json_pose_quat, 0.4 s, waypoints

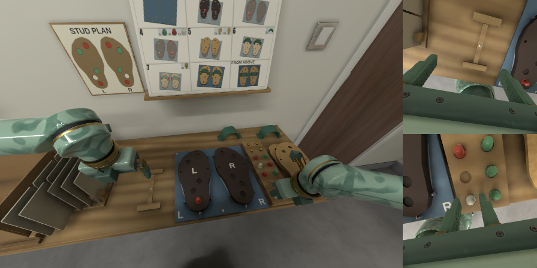R 381 -270 41, 26 3 -97, 15 -99 0, 32. L 386 222 138, 14 1 -99, 15 -99 1, 110. Base. Head 0 43. Camera 176 0 507, 74 0 -68, 0 -100 0
{"right": {"position": [0.381, -0.270, 0.041], "rotation": [0.008, -0.989, -0.073, -0.131], "gripper": 0.032}, "left": {"position": [0.386, 0.222, 0.138], "rotation": [0.000, -0.995, -0.073, -0.072], "gripper": 0.110}, "base": [0.000, 0.000, 0.000], "head": [0.000, 0.743]}

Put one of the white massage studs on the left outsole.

{"right": {"position": [0.381, -0.270, 0.031], "rotation": [0.010, -0.989, -0.067, -0.131]}, "left": {"rotation": [0.000, -0.995, -0.073, -0.069]}, "base": [0.000, 0.000, -0.001], "head": [-0.002, 0.743]}
